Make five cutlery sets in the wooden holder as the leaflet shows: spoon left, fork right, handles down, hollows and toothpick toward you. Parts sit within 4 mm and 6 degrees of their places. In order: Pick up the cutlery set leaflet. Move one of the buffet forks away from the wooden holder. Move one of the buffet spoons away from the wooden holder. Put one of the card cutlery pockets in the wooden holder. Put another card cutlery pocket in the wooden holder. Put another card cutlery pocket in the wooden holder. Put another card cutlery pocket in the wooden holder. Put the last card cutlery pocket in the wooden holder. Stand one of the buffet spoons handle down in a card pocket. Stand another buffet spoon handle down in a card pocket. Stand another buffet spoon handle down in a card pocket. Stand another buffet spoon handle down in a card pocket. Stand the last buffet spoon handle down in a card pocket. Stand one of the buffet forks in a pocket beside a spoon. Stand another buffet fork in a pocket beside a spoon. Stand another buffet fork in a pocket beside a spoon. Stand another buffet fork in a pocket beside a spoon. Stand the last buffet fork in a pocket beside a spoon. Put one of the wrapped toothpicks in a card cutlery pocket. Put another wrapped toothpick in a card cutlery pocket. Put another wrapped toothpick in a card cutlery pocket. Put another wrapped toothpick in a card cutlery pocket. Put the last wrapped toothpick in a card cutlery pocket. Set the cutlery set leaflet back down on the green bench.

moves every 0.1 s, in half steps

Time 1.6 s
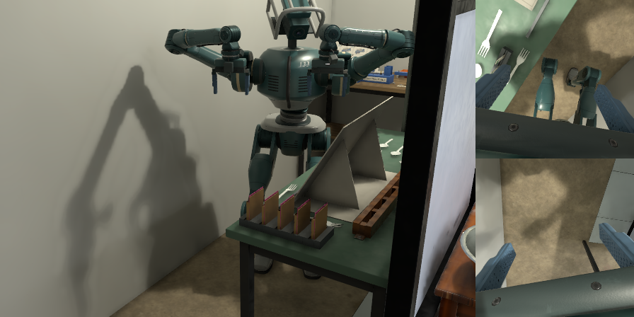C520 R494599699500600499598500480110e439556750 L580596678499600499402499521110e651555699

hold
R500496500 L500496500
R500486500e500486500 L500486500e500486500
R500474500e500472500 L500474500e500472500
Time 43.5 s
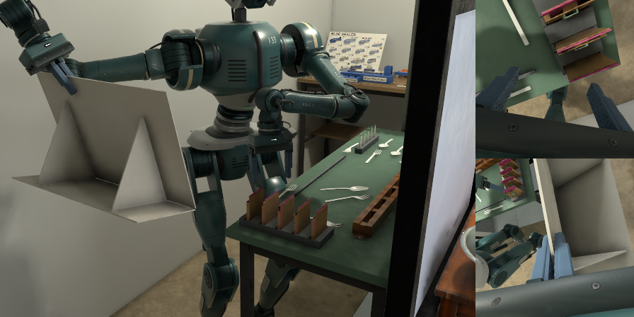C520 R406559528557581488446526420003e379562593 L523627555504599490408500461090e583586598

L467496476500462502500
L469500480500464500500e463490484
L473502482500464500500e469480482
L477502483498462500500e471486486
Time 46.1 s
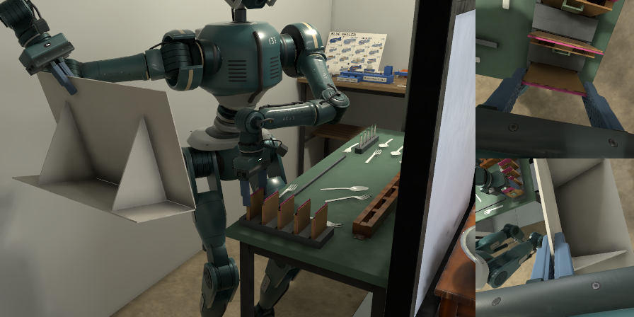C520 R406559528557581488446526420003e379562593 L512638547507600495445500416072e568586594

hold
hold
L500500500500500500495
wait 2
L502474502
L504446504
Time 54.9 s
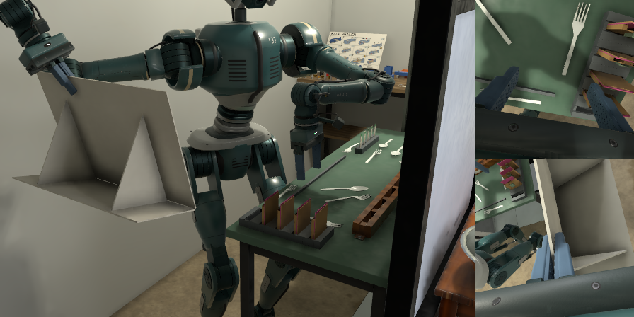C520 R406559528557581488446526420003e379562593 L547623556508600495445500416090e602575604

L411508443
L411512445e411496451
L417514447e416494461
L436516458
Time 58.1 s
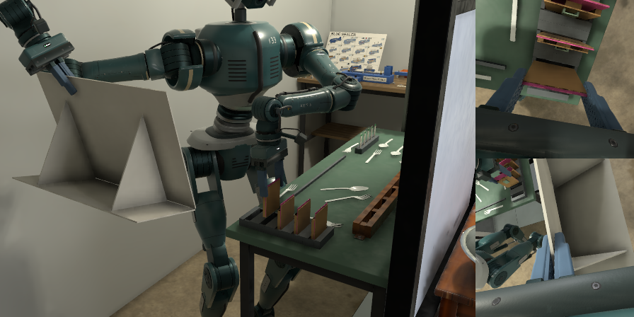C520 R406559528557581488446526420003e379562593 L523626541507600494445499417072e577576592

L545426527e552464507
L566440538e571478522
L580456545e582488535
L587470549
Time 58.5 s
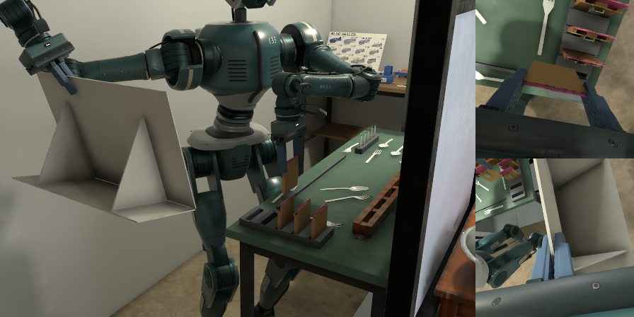C520 R406559528557581488446526420003e379562594 L538614550507600494445498417072e591570596

L591484551
L593492551502500498500
L593500553
L591502551
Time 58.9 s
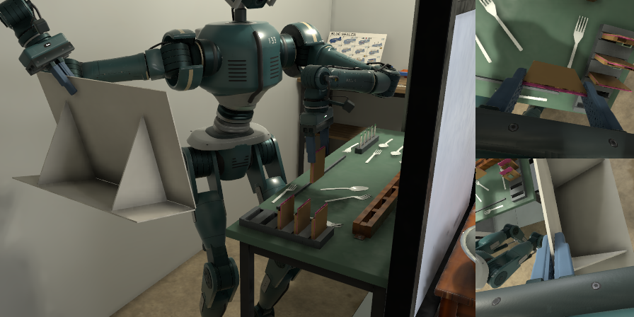C520 R406559528557581488446526420003e379562593 L558612561507600494445499417072e609571609

L591506551e568496576
L593510551e563492582
L593512549
L591514549
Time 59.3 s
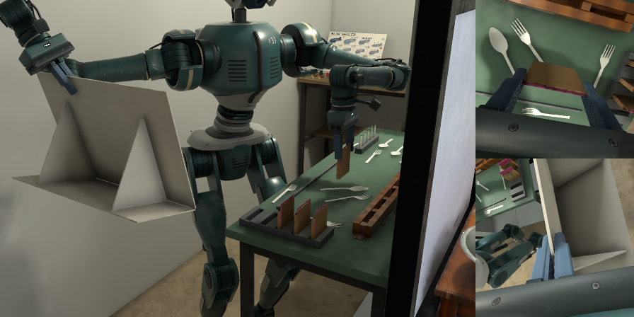C520 R406559528557581488446526420003e379562593 L578614572507600494445499417072e623570627

L591516549
L591518549
L591520549
L591522547
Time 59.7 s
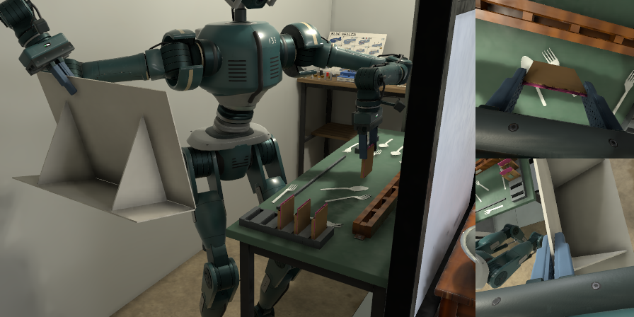C520 R406559528557581488446526420003e379562593 L598618582507600494445499417072e631569647

L592524545
L592526545
L590528543
L582528537500500498500e501484556
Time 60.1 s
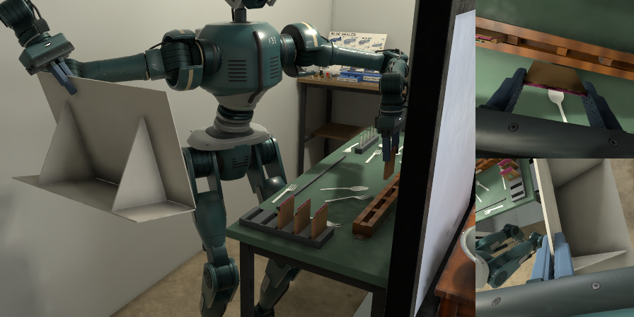C520 R406559528557581488446526420003e379562593 L617624591507600494445499417072e633567665

L565526526e500486538
L545520515
L524512507
hold
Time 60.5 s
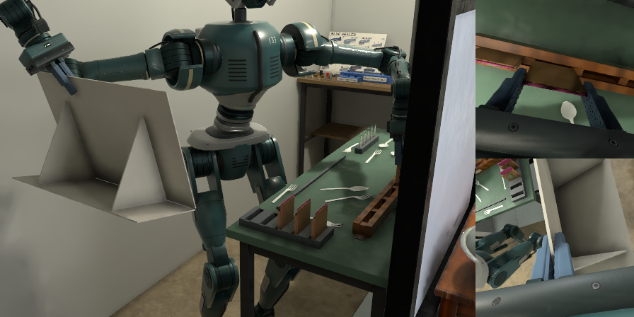C520 R406559528557581488446526420003e379562594 L626628594508600495445500417072e633565671

hold
hold
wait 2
L498500498
hold
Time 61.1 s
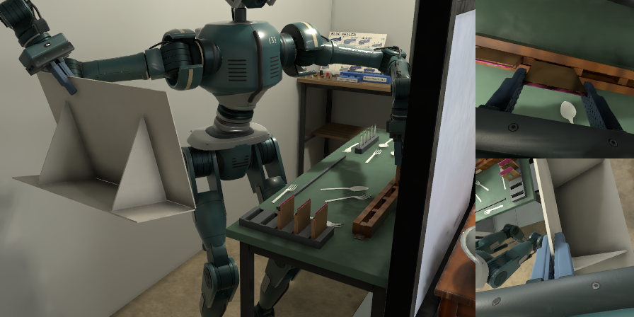C520 R406559528557581488446526420003e379561594 L625628594508600495445500417072e633565671

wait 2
L500502500
L500506500504500498500
L500508500
L500510498502500498500
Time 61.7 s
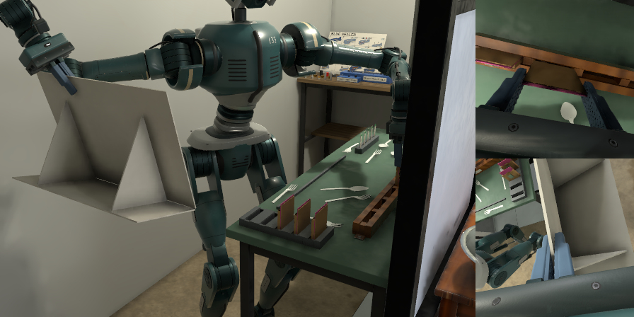C520 R406559528557581488446526420003e379561594 L625629594509600496445502417072e633566669

L500512500
L498512500
L500512500498500502500
L502512502496500504500
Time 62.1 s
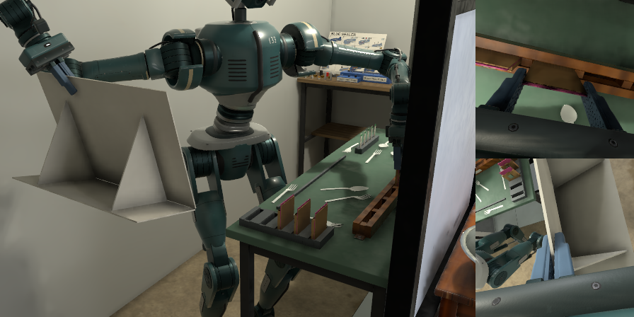C520 R406559528557581488446526420003e379561594 L625631594509600496445502417072e633567669

L502516502
L502518502
L500520502
L500518500498500500500
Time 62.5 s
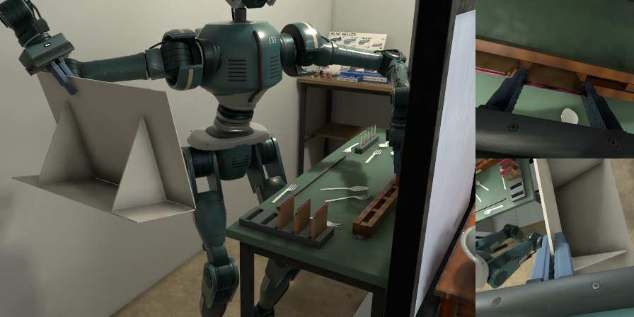C520 R406559528557581488446526420003e379561594 L626635594508600495445500417072e633568670

L500512500
hold
hold
hold
L500498500500500500510
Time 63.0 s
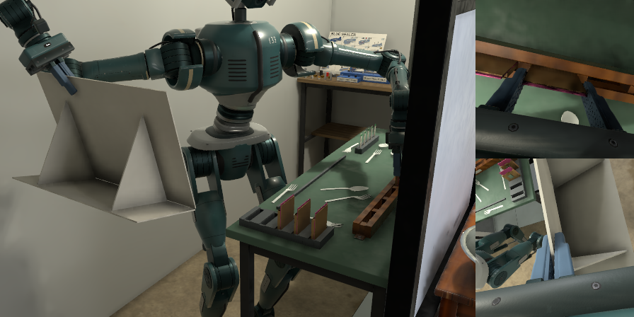C520 R406559528557581488446526420003e379561594 L626637594508600494445499417072e633568670

L500498500500500500507
L500500500
hold
L500490500
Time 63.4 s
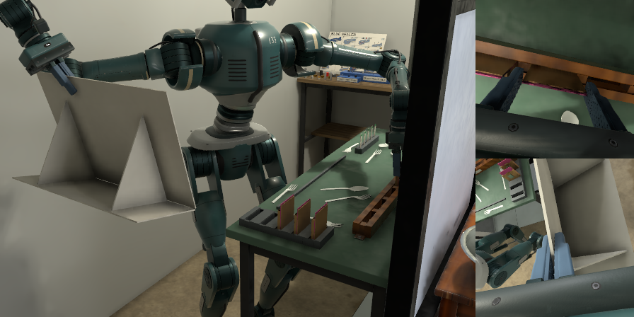C520 R406559528557581488446526420003e379561594 L626636594508600494445499417079e633568670

L500470500
L494454496
L485450489
L463456476
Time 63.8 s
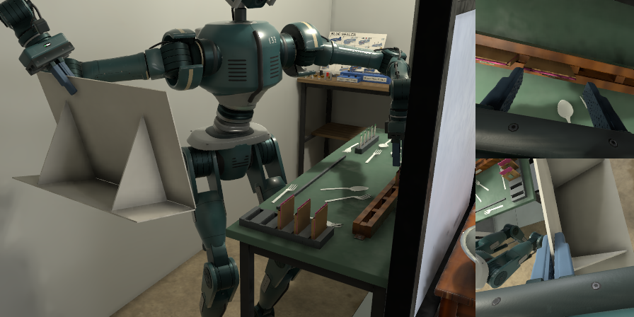C520 R406559528557581488446526420003e379561594 L623627592508599494445499417079e633566670

L436468458
L417480445e498512424
L411486443
L411492443500498500511
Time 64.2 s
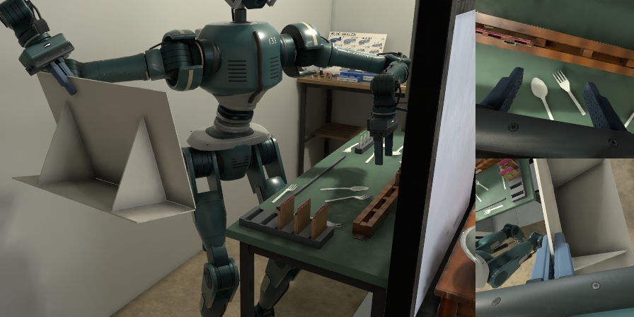C520 R406559528557581488446526420003e379562593 L605623581508600494445500417079e632569655

L411494441
L411496441
L411498443
L409500443e459508409
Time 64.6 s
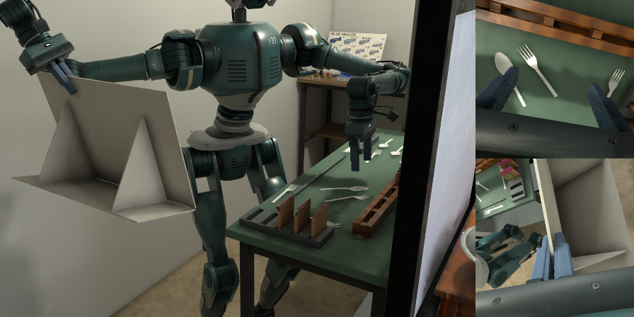C520 R406559528557581488446526420003e379562593 L586622568508600495446500416090e626573635

L409500443
L411500441
L411502443500502502500
L411504443
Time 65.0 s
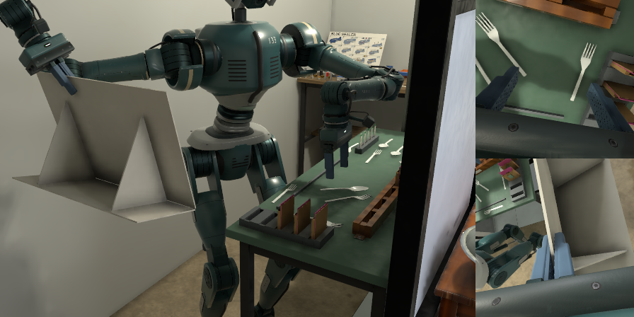C520 R406559528557581488446526420003e379562594 L566622556507600495445500417090e614575616

L409506443
L409506443e424496432
L411508443
L413510443
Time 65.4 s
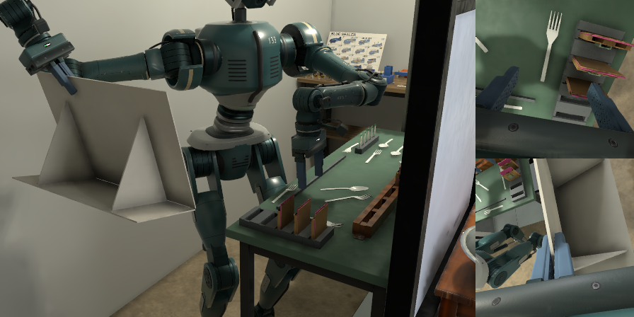C520 R406559528557581488446526420003e379562594 L547624543507600495445500416090e597575601

L415514445
L429518454
L450520465
L473516480
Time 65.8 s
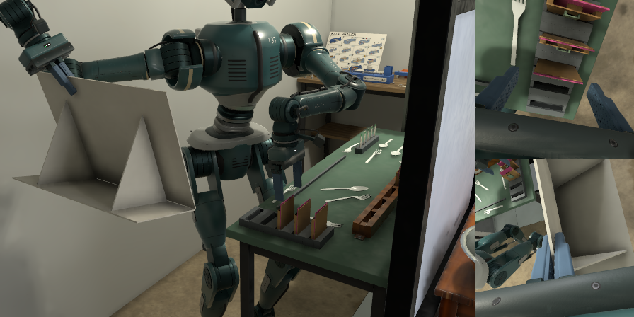C520 R406559528557581488446526420003e379562594 L533628534507600495445500417090e580575593

L488508491
hold
hold
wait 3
L502500500
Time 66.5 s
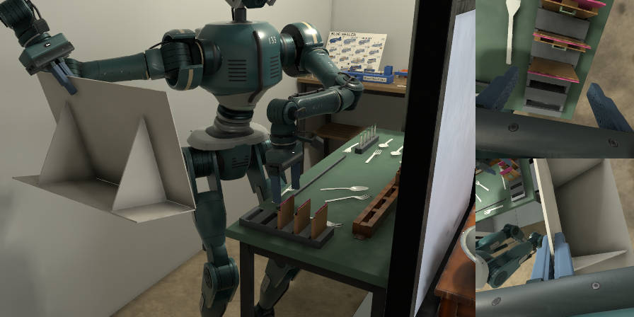C520 R406559528557581488446526420003e379562594 L532628534507600495445499417090e578576593

hold
hold
hold
L500514502500498500491
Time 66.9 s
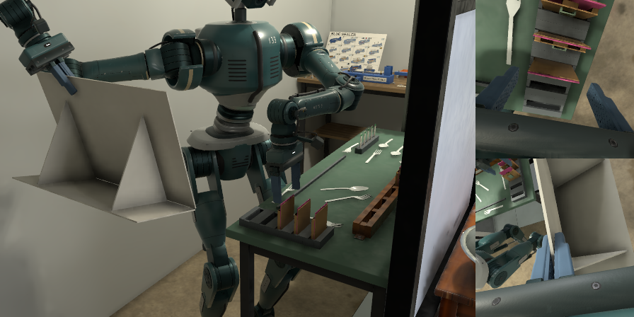C520 R406559528557581488446526420003e379562594 L532628534507600494445499417090e578576593

L500528502
L500532502
L500528500
L500526500
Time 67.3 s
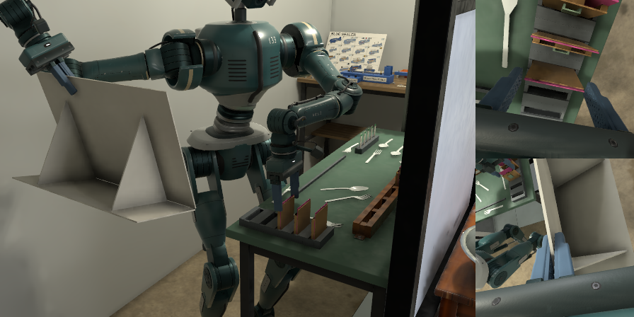C520 R406559528557581488446526420003e379562594 L532635534507600495446499416081e577579593

L500524500e498504500
L500514500
hold
hold
L500500502500500500487
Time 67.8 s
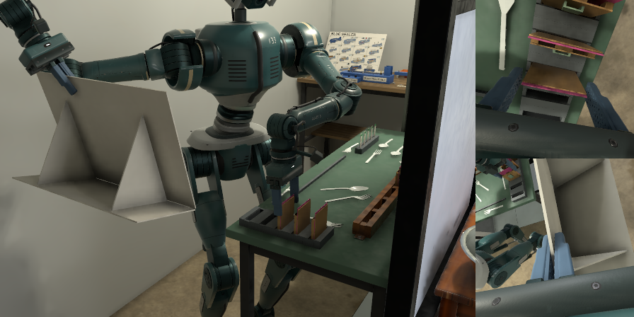C520 R406559528557581488446526420003e379562593 L532638534507600495446499416081e577579593

hold
L500500500
hold
hold
L500500500500500500495
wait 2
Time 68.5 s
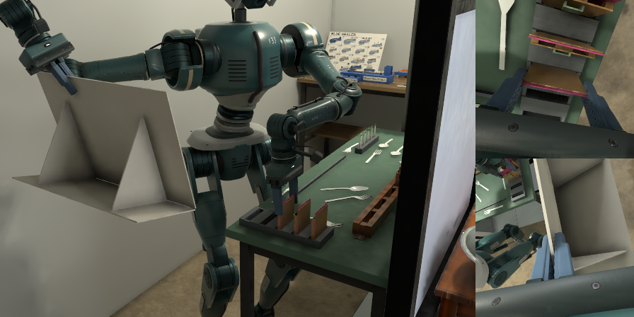C520 R406559528557581488446526420003e379562593 L532638534507600495446499416072e577579593

L500476500
L502450502
L508430504
L518420509
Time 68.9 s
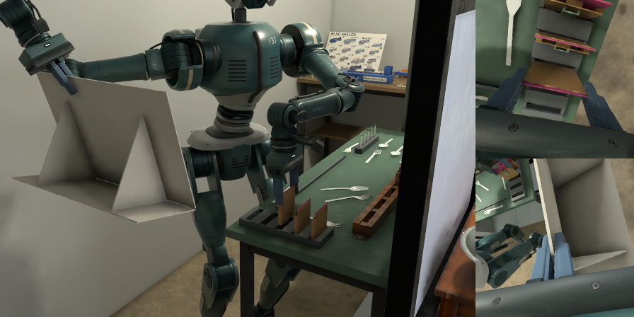C520 R406559528557581488446526420003e379562593 L533628534507600494446499416072e579576593

L539422522
L560434536e567470520
L578452543
L585472547
